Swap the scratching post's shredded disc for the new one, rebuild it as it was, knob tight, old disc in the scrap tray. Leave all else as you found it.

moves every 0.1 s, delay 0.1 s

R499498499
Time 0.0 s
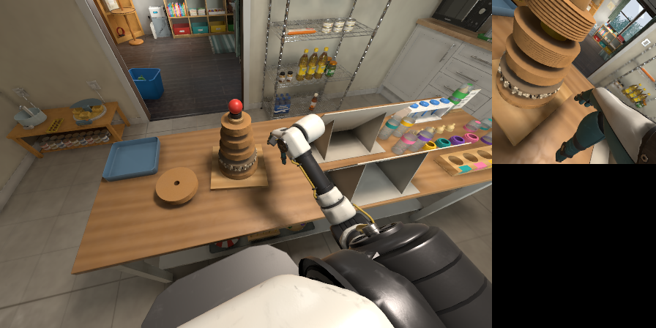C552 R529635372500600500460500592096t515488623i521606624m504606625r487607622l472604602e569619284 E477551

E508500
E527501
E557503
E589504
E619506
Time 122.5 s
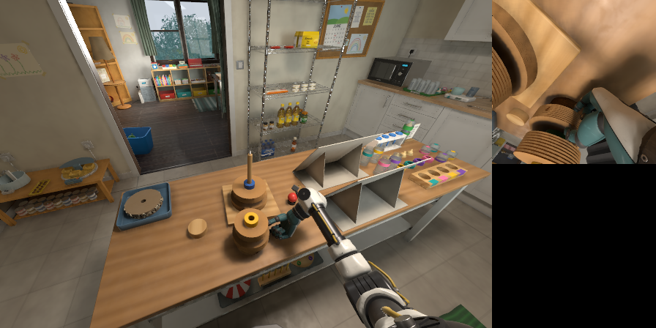C537 R518660354404513474512599503015t515525624i515567625m507543572r490540564l479539558e571622284 E480536

Rm500500497r500500497l501500497
Rm500500497l500500498
Rm500500497r500500497l500500498
hold
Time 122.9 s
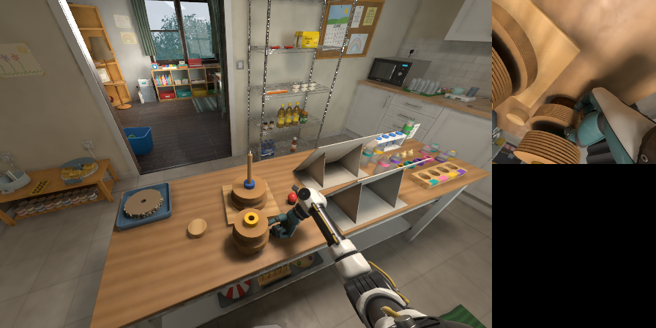C537 R518660354404512474512599503014t515526624i515567625m507543568r490540561l479539554e571622284 E480536

Rm500500497r500501497l500501498
hold
R499499499t501516496m500500497r500501498
Rm500501498l500501499
hold
Rm500501499r499501499l500501499
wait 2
R499492500499500502500
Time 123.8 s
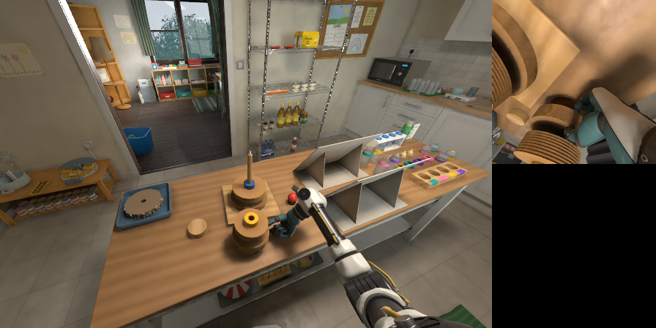C537 R518660354404512474512599503015t515526624i515567625m507545563r490542556l478542551e570622284 E480536

R499484500499500505500
R499475501499500505500
R499473500
R500480499
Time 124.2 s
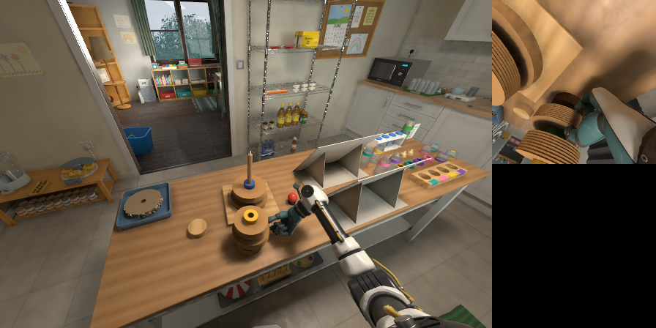C537 R518654355404508474507600502015t515526624i515567625m507545563r490542556l478542551e573620284 E480536

R499490498
hold
R499498499
hold
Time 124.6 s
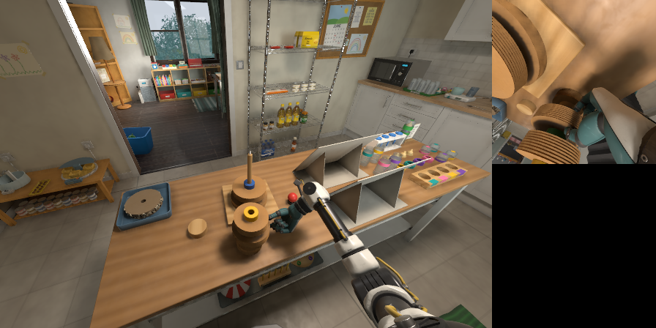C537 R518651355404508473507600502015t515526624i515567625m507545563r490542556l478542551e575619285 E480536

hold
R500487504
R501475509500501501500
R501461516500502501500
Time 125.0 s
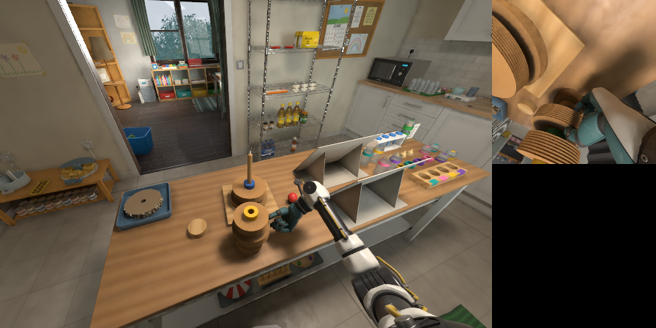C537 R518649356404507473507600502015t515526624i515567625m507545563r490542556l478542551e575619285 E480536

R501453519499503501500
R501446521500504500500
R501444521500505501500
R502444520500505501500
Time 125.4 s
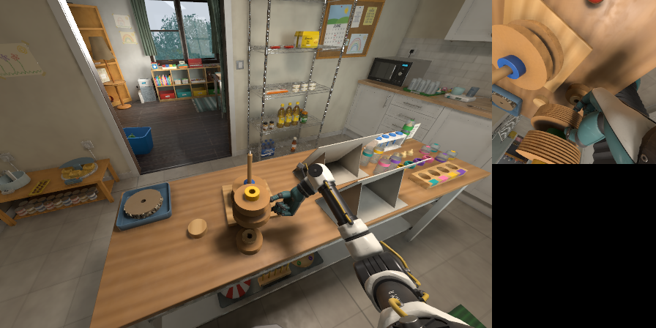C537 R519631363403507478507600501015t515526624i515567625m507545563r490542556l478542551e577613291 E480536

R501443519500505501500
R502442518500505501500
R502443517500505501500
R502443519500506501500
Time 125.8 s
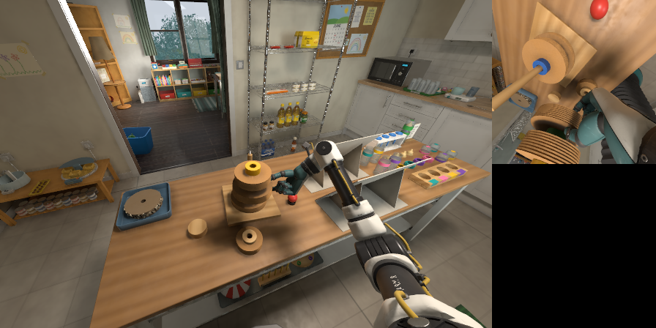C537 R519611371401507484506600501015t515526624i515567625m507545563r490542556l478542551e578605299 E480536

R502444521500508501500
R500450527500510501500
R498459534500512501500
R494477543500514501500
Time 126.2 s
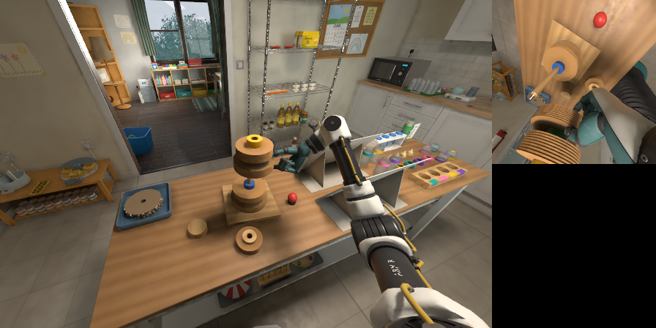C537 R520591381400506495506600500015t515526624i515567625m507545563r490542556l478542551e575597307 E480536

R492493547500514500500
R492506542500512500500
R494509533500509500500
R497508517
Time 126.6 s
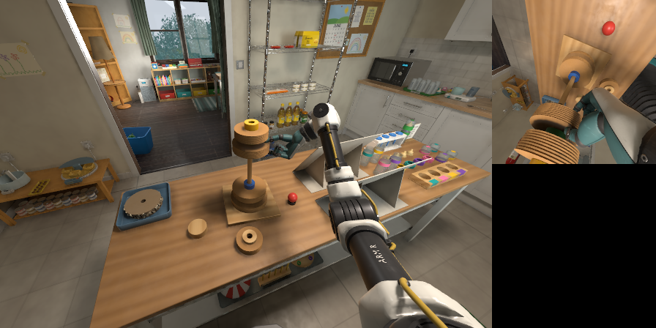C537 R518589398401506511506600499015t515526624i515567625m507545563r490542556l478542551e563592316 E480536

R499503506
hold
hold
hold
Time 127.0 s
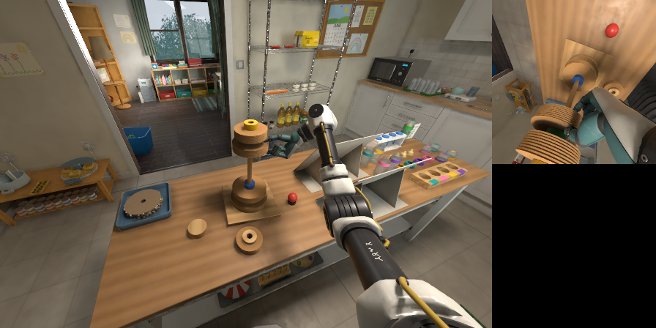C537 R518591402401506514506600498015t515526624i515567625m507545563r490542556l478542551e559591317 E480536

hold
hold
hold
R499497497
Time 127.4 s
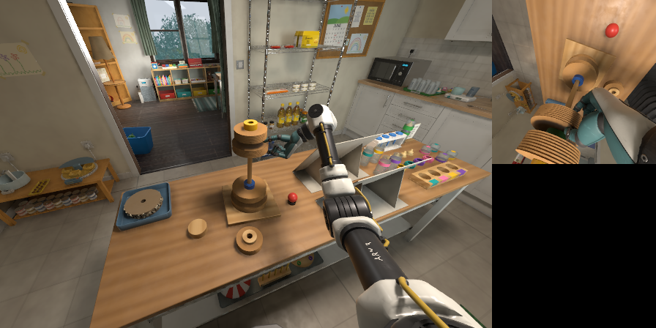C537 R518591402401506514506600498015t515526624i515567625m507545563r490542556l478542551e559591317 E480536

hold
hold
hold
R500505498
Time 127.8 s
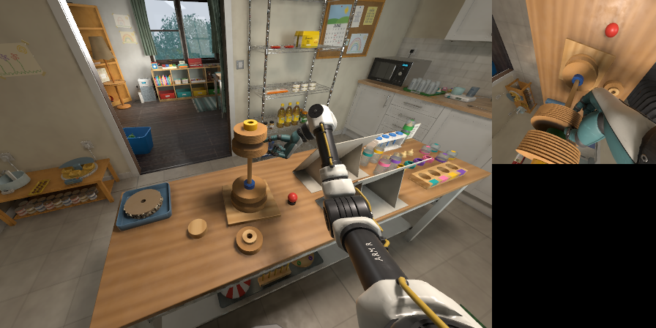C537 R518591401401506514506600498015t515526624i515567625m507545563r490542556l478542551e559591317 E480536

R500511497501501501500
R500516497
R499514498
R499513498
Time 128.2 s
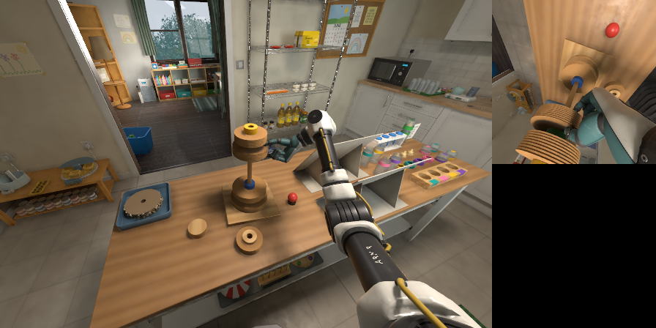C537 R518596401401505515505600499015t515526624i515567625m507545563r490542556l478542551e560593316 E480536

R499511498
R499507498
hold
hold
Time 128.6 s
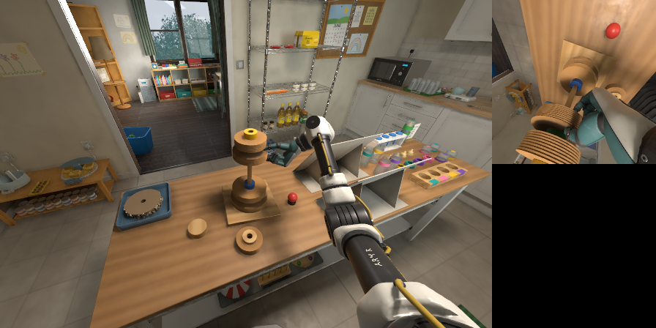C537 R518600401401505515505600499015t515526624i515567625m507545563r490542556l478542551e560595315 E480536

hold
hold
R499507498
R499517498
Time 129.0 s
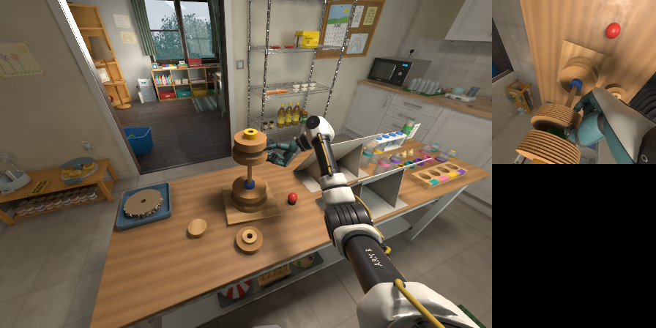C537 R518600401401505515505600499015t515526624i515567625m507545563r490542556l478542551e560596315 E480536

R499526498
R499527499
R499528499
R499528498
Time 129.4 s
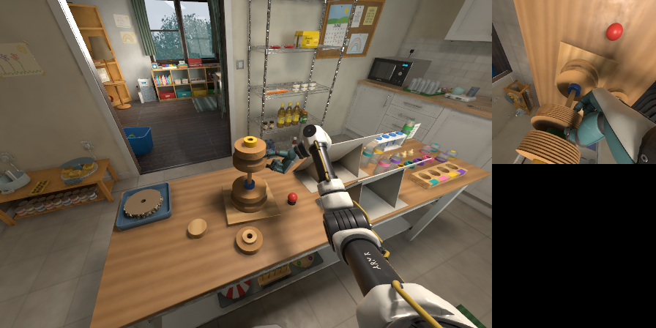C537 R518610401401505515505600499015t515526624i515567625m507545563r490542556l478542551e560598313 E480536

R500528498
R500527498
R499529498
R499529498
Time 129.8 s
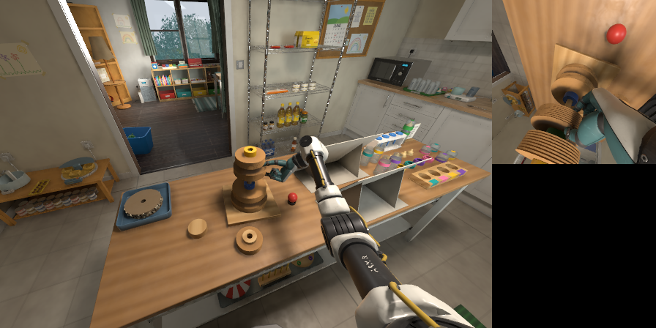C537 R518622401401505515505600499015t515526624i515567625m507545563r490542556l478542551e559601312 E480536

R499529499
R499528499
R499524499
R499519498
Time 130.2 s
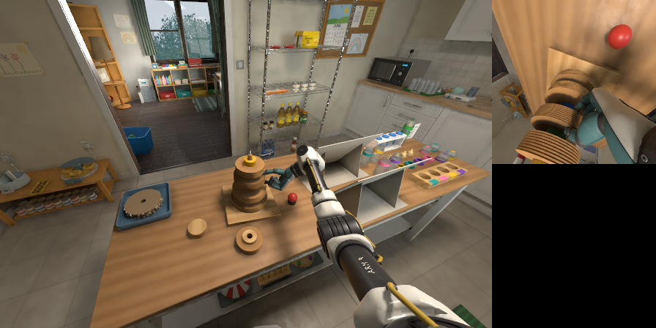C537 R517634401401505515505600499015t515526624i515567625m507545563r490542556l478542551e557603311 E480536

R499510498
hold
hold
hold
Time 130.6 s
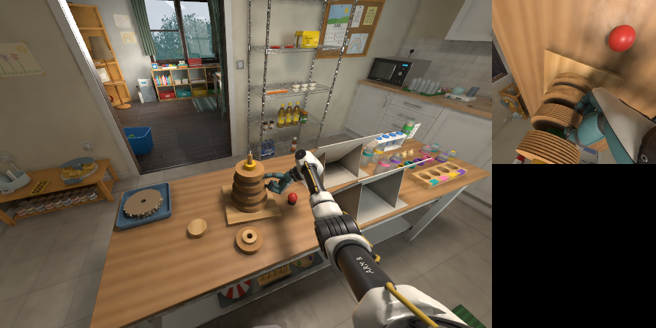C537 R517638401401505515505600499015t515526624i515567625m507545563r490542556l478542551e555603311 E480536

hold
Rt500508498i501492498
Rt500501500i500499500
Rt500498500i500502500
Rt500496500i500504500
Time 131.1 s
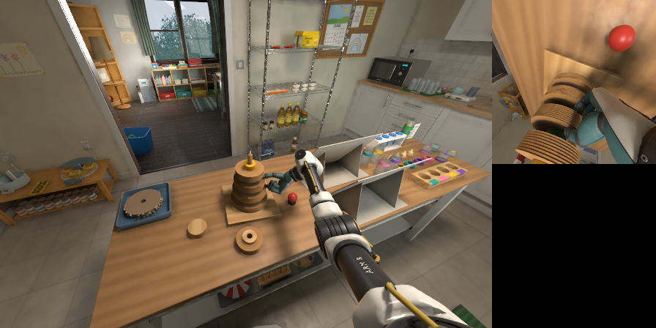C537 R517638401401505515505600499017t515525625i515568625m507545563r490542556l478542551e555603311 E480536

Ri500504500
hold
R500499498500500499500
Ri500502500
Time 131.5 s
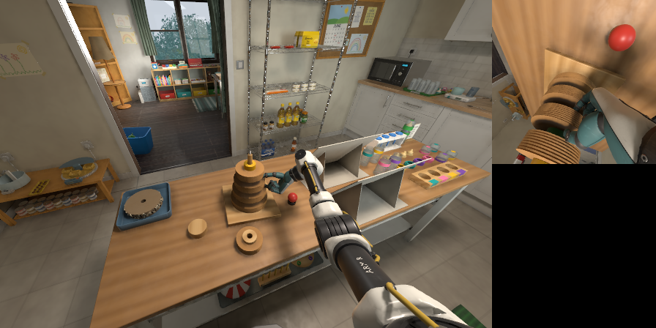C537 R517638401401505515505600499022t514521624i515571625m507545563r490542556l478542551e555603312 E480536

R504499498
R511498497i500503500
R521498495
R526498494
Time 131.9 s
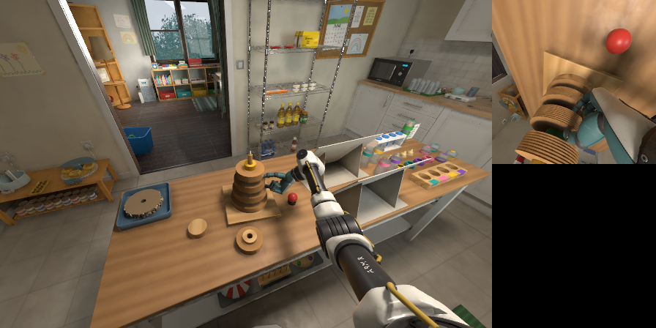C537 R520638401401506515506600499022t514521624i515572625m507545563r490542556l478542551e556603312 E480536

R528498494t500499500i500500501m500499503r500499502l500499501
R525498494i500499500m500499506r501497503l501497503
R518498495i500499500r500499506l501498505
Rm499500506r500500504
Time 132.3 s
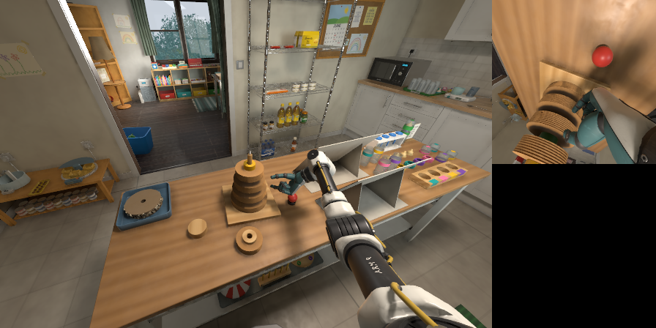C537 R530638400401506515506600499023t514521624i515573625m507544567r490540559l478539553e562601311 E480536

R502498498t501500500m499500506r500499503l500500502
Rr500500502l500500502
Rr500500502
Ri500501500r500500503l501500502
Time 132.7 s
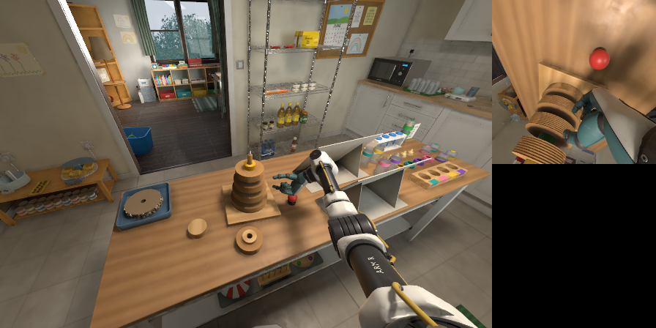C537 R532638399401506515506600499023t515521624i515573625m506543573r490540563l478539557e563601310 E480536

Rt500493501i500509500m500501505r500500503l501500502
Rt499475500i501528496m499512524r499501515l501499507
Rt500456492i501540491m498546541r497525543l499506530
Rt499454484i506541485m498577530r496566546l494539545
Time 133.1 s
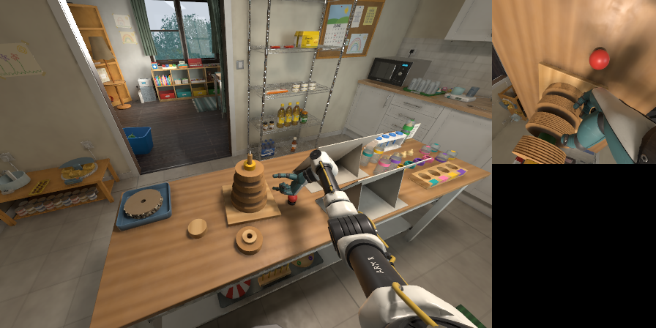C537 R531638399401506515506600499050t515505625i515592624m505549590r490539574l479538563e563601311 E480536

Rt500467482i503526488m499574508r498585522l490580523
Rt498484488i504516490r500567496l490576497
Rt501494494l494547478
Rt501499498r501510494l500515486
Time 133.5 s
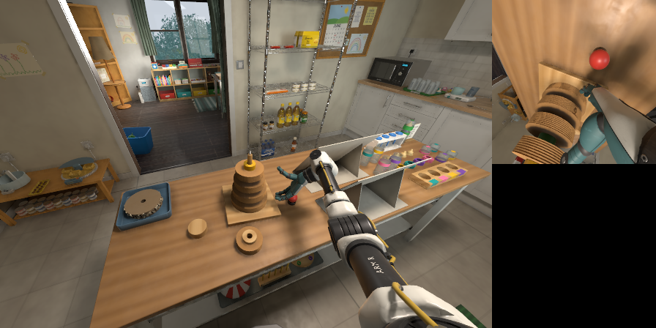C537 R531638399401506515506600499096t514464608i520627609m504628609r487626608l469616593e563601310 E480536

R499497497501498500500i501501500r500502499
R497497492505492498500
R494497486511486496500i500499501r500499501l501500500
R492498480515480494500t500501501m500499501
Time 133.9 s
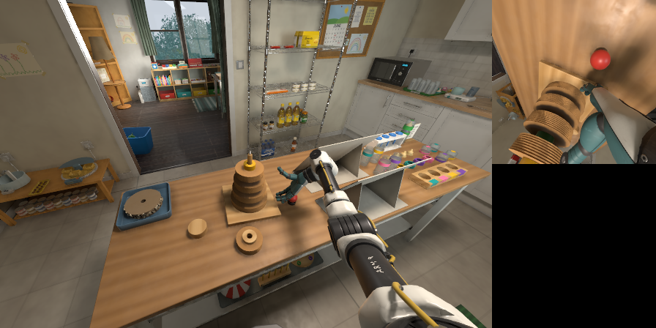C537 R531638398401507509507600503096t515464607i521630608m504630608r487630605l469625584e563600311 E480536

R493499477516477493500i500497501m501500500r500498502l500499502
R494499476517475493500t500503502i500496502m500499500
R494500475517475493500t500502502i500498501m500497502r500498502l501498502
R495501474517475493500t500503502m500499501
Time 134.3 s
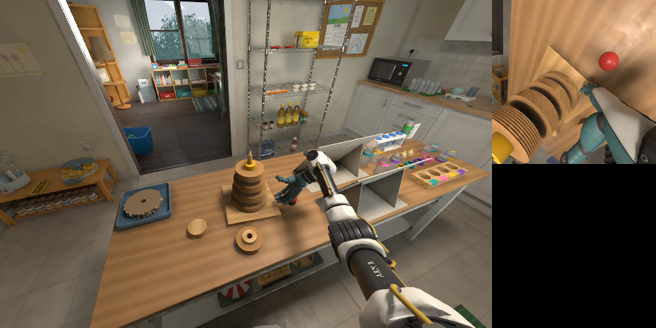C537 R529639389403516482511596527096t515466608i521626610m504629609r487628607l470623586e563603308 E480536

R495502473516475493500t500501502i500499501m500497503r500498501l501499501
R495503473516474494500t500501501i500501500m500501500
R495503473516474495500t500504503i500498502m500499501r500498501l500499502
R495504474516473495500t500501500i500501499r500499501
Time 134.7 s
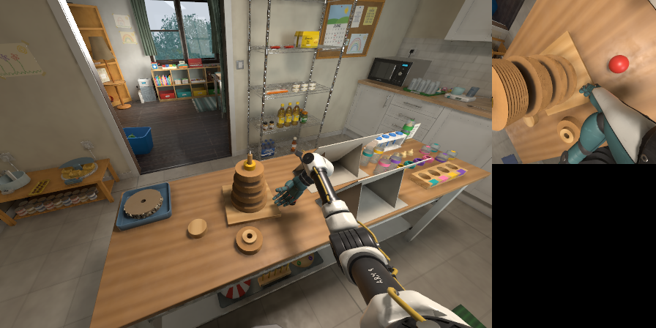C537 R528641378415531456506586550096t515468610i521626610m504627611r488626608l470622587e564608305 E480536

R494505474516474496500t500503502i500498501m500498501r500498502l501498502
R492506475516474497500t500499501i500498502m500497503
R491506476516474497500t499500500i500500501m500499500r500498502l501499501
R490506477516474498500t500504503i500497502m500498501
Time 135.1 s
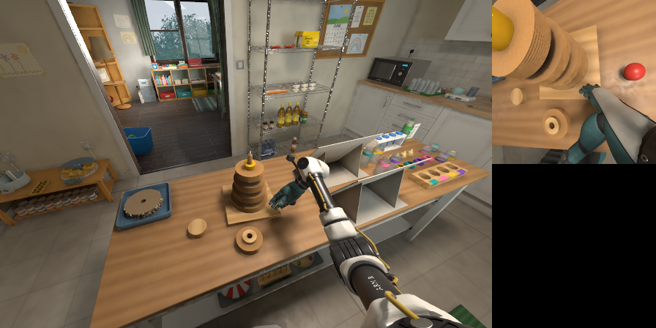C537 R526644369436546439490574566096t515470612i521624612m504625613r488624610l471620589e564612301 E480536

R489506478516474499500t500502501i500499501m500499501r500498501l500499501
R487507479517474500500i500498501m500499501r500499501
R486507481517474500500t500498499i500497502m500497503r500498501l500498502
R484508482518474501500t500499499i500499500m500499500r500499501
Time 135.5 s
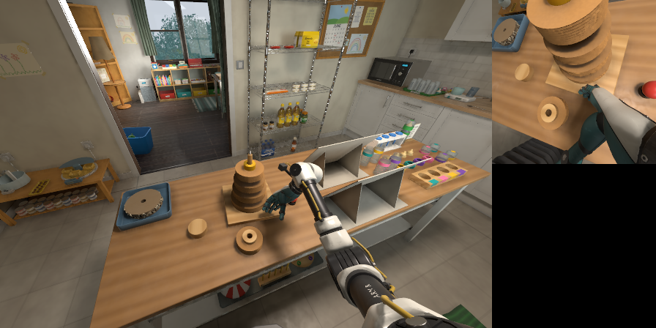C537 R523648361459561433466559574096t515472614i521623613m504624613r488623611l471619591e562616297 E480536

R484508483518475501500t500504502i500498501m500499500r500498502l501498502
R482508485518476502500t500502501i500502499m500501500
R481507486518476502500t500502502i500500501m500499501r500498502l500499501
R479506487519476503500t500499499i500498502m500497503l500499501
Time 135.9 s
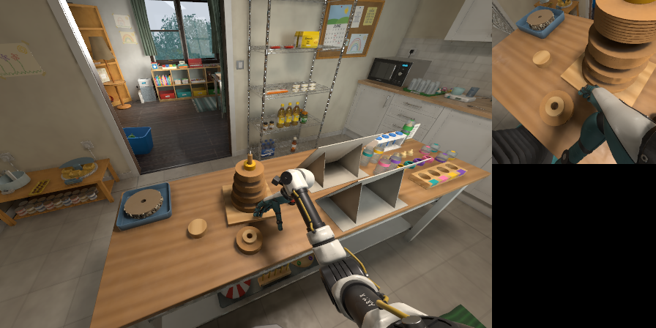C537 R518652355479576438442541570096t515474615i521622613m504623614r488621613l472617593e558622292 E480536

R479506487520476503500t500502501i500496503m500495503
R479506489521477503500t500503501i500499500m500499500r500499500
R479507489521477503500t500501501i500498501m500498501
R479506490521478503500t500504502m500499500
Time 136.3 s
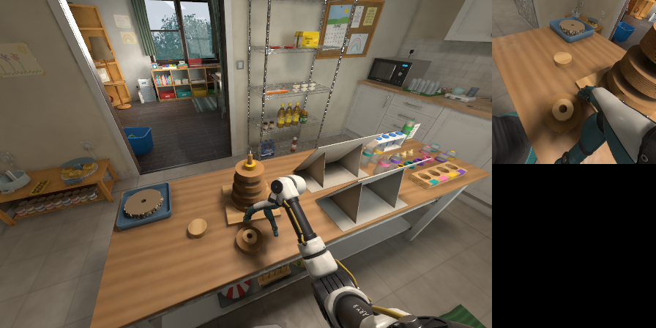C537 R511655352492589456420521557096t515476616i521619615m504619616r488619614l472616593e552626286 E480536

R480506489521478503500t500509504i500495502m500498501
R482506490521478502500t500514505i500494503m500497501
R484508489521478502500t500499500i500502500m500501500
R488508489520479501500t500500501i500501500m500500501
